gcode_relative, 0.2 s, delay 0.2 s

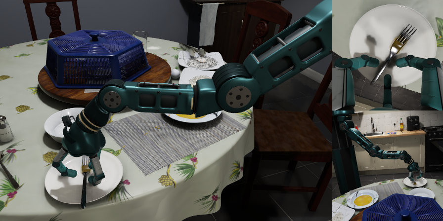R 621 272 30, 6 6 -100, -79 -60 -9, 42, tips 0 -29 137, 25 14 137, -25 15 137. Camera 225 662 549, 35 -78 -52, -91 -42 2

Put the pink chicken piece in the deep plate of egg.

G91 G1 X-0.3 Y-0.3 Z15.0 A1.3 B-2.7 C0.0 S41.8
